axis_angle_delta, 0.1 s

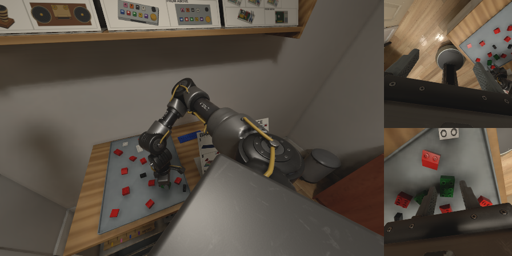R 381 -245 55, 0 0 -100, -66 75 0, 46. L 585 185 484, 0 0 -100, 0 -100 0, 110. Base. Head -54 41. Camera 99 -68 692, 44 -61 -66, -81 -58 0

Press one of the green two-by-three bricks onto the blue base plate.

right position: 4.9 -1.8 -0.2; rotation: 0.01 0.00 1.00 10.9
left position: 0.1 0.0 0.0
base: 0.0 0.0 0.0
head: 0.1 0.0
